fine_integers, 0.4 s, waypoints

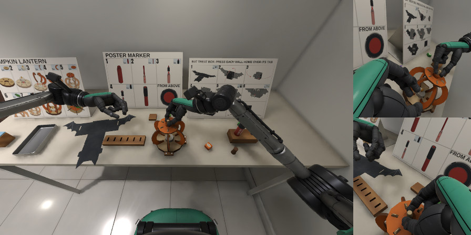R 440 31 140, -23 52 -83, 89 46 4, 0, tips 16 37 124, 16 59 125, 7 44 65, -10 41 58, -21 39 54. L 460 218 164, -58 -70 -41, -77 64 -2, 15, tips 15 -32 124, 24 -62 125, 7 -62 125, -10 -40 66, -22 -39 60. Base. Head 0 40. Camera 142 0 486, 68 0 -74, 0 -100 0
44028,3051,13988,-13483,-22369,-4617,0,1631,3673,12407,1615,5928,12502,653,4370,6547,-953,4092,5839,-2134,3859,5420,46016,21825,16355,8575,-18539,5741,1492,1468,-3191,12416,2371,-6171,12501,666,-6196,12466,-995,-4027,6601,-2158,-3913,5962,0,0,0,2,6929

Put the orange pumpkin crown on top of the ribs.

44006,3056,13747,-13502,-22355,-4564,2594,1411,1714,12391,1486,7647,12483,654,4369,6962,-953,3992,6239,-2034,3859,5620,46033,21822,16373,8577,-18540,5742,1465,1459,-3200,12415,2370,-6174,12500,738,-6184,12458,-1002,-4027,6562,-2111,-3836,5895,18,0,0,22,6920
